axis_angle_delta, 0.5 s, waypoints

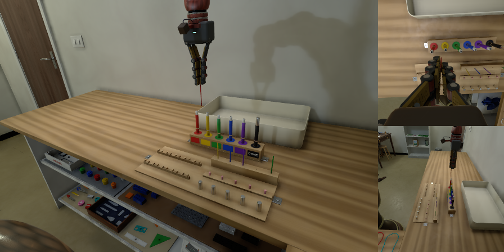R 791 -1 260, 0 -1 -100, -19 -98 1, 2. Base. Camera 100 -235 436, 83 35 -44, 36 -93 -7

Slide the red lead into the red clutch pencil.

position: 1.5 2.2 0.0; rotation: 0.60 -0.79 0.09 0.5; gripper: 0.0
base: 0.0 0.0 0.0
